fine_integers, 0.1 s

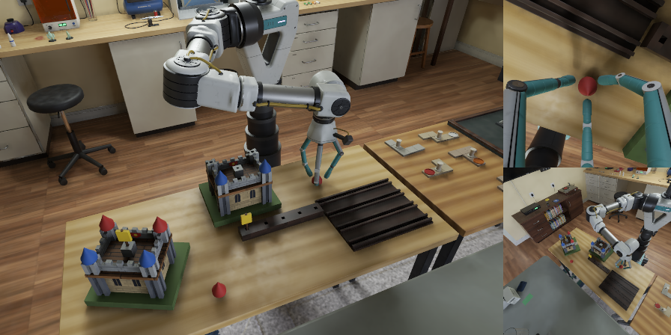R 455 -88 29, 0 -1 -100, -27 -96 0, 40, tips 0 -28 199, 22 13 199, -22 13 199. Base. Camera 1082 -665 720, -69 38 -61, 51 86 -4
45469,-8756,2948,31074,-4258,61,4022,0,-2767,19921,2248,1293,19898,-2239,1307,19889,0,0,0

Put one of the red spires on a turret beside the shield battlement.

45463,-8812,1896,31075,-4265,73,4325,0,-2816,19950,2445,1419,19914,-2402,1382,19906,0,-1,1
